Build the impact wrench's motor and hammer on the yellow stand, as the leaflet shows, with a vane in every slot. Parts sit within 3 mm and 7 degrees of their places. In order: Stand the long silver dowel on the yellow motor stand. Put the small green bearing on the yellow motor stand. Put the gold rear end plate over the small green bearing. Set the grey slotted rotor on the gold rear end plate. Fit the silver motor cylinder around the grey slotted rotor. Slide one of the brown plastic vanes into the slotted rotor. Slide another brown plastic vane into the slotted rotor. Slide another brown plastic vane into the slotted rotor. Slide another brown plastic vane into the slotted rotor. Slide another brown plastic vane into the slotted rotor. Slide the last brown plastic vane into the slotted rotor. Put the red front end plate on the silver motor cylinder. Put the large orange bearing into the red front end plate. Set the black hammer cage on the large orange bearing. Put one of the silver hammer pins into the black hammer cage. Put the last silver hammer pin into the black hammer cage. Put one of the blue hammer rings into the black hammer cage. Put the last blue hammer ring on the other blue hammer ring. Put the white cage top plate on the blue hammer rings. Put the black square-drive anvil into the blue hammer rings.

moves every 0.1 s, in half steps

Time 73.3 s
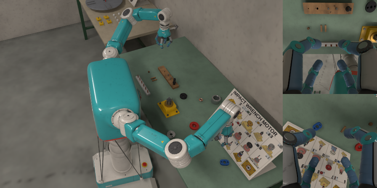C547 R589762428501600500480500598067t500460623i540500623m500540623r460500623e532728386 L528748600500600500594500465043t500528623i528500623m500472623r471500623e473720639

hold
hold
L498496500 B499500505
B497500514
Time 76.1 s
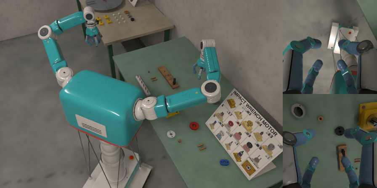C547 R585762542500600500412500547067t500460623i540500623m500540623r460500623e580728472 L413748605500600500587500550043t500528623i528500623m500472623r471500623e347720588

hold
hold
hold
hold
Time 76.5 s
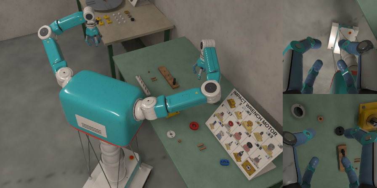C547 R585762542500600500412500547067t500460623i540500623m500540623r460500623e580728472 L413748605500600500587500550043t500528623i528500623m500472623r471500623e348720588

hold
R504504499500502500500 B500500500
R514516500500506500500
R526534500500512500500
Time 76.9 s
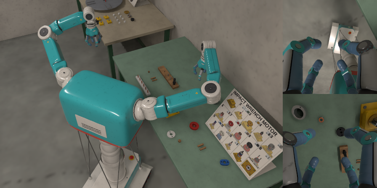C547 R586764542500600500412500548067t500460623i540500623m500540623r460500623e581729472 L413748605500600500587500550043t500528623i528500623m500472623r471500623e348720588

R543550501500518500500
R556568505500524500500
R564580505500528500500
R568584505502528500500
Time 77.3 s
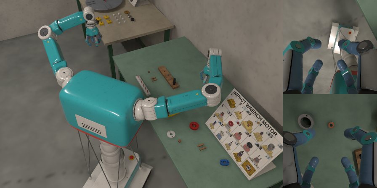C547 R599781543499600500424500565067t500460623i540500623m500540623r460500623e582734473 L413748605500600500587500550043t500528623i528500623m500472623r471500623e348720588

R569586502502528498500
R567586503500530498500
R566586505500528500500e500534533
R560582504500526500500
